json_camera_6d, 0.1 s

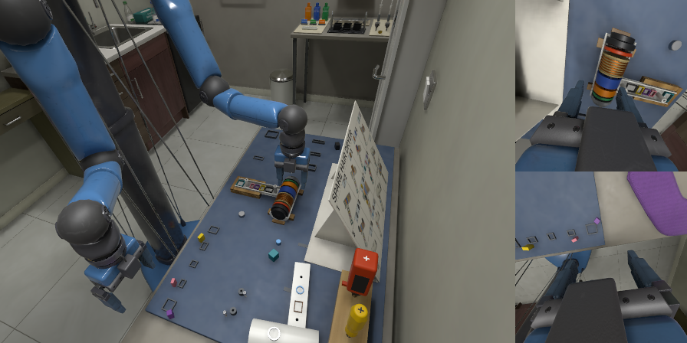R -273 248 626, 8 73 67, -35 65 -67, 94. L 107 32 880, 7 74 67, -96 -14 26, 62. Base. Camera 1566, -8 -73 -68
{"right": {"position": [-0.273, 0.248, 0.626], "rotation": [0.934, 0.185, -0.307, -0.350, 0.653, -0.672], "gripper": 0.094}, "left": {"position": [0.107, 0.032, 0.880], "rotation": [-0.282, 0.657, -0.700, -0.957, -0.136, 0.258], "gripper": 0.062}, "base": [0.000, 0.000, 0.000]}

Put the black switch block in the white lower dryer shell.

{"right": {"position": [-0.273, 0.248, 0.626], "rotation": [0.934, 0.185, -0.306, -0.350, 0.653, -0.672], "gripper": 0.094}, "left": {"position": [0.138, -0.001, 0.917], "rotation": [-0.231, 0.663, -0.712, -0.970, -0.101, 0.221], "gripper": 0.034}, "base": [0.000, 0.000, 0.000]}
